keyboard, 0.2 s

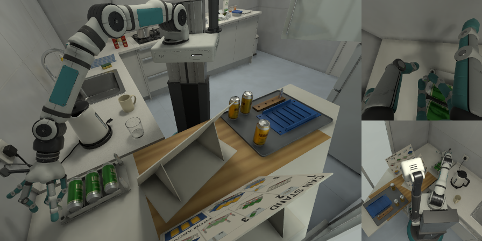R -523 501 210, -23 74 -63, 26 67 70, 31, tips 0 -23 147, 109 -35 132, 14 19 147, -14 19 147, -113 -37 129. Camera 637, -9 67 74, 99 13 0

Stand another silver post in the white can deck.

> a4 f9 s12 x15 ring 0 1 -1
